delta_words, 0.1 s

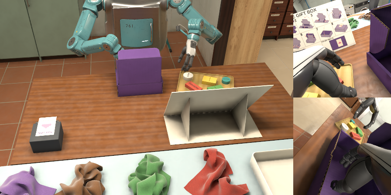R -80 967 1380, 0 100 0, 99 0 -11, 49, tips 14 19 124, 21 82 125, 5 83 126. L 184 906 1381, -42 90 -9, -19 1 98, 66, tips 15 -7 125, 21 -87 125, 4 -88 125. Base. Camera 1866, 0 63 77, 100 0 0

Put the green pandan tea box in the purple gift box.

R left 22 up 42 away 5 tipaway 0 open 6t501493500i500500500m500499499 L right 43 down 5 near 22 tipaway 2 ccw 2 tipright 10 open 1t500501500i500500500m500500500 B500500500
